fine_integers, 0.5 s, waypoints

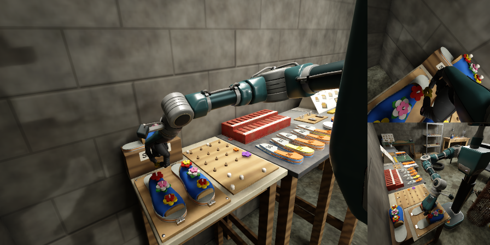R 526 184 116, 0 -1 -100, 92 38 -1, 11, tips 18 28 106, 18 64 108, 6 45 64, -10 43 57, -22 41 53. Base. Camera 39 289 419, 87 -38 -32, -43 -90 -10
52614,18375,11605,17405,26101,-193,1082,1767,2829,10648,1774,6369,10797,612,4453,6434,-1007,4257,5735,-2175,4110,5258,0,0,0

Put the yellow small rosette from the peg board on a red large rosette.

52362,19785,10269,17407,26089,-125,0,1709,3031,10490,1859,5878,10590,613,4455,6425,-1016,4281,5716,-2118,4033,5329,-2,-11,-1
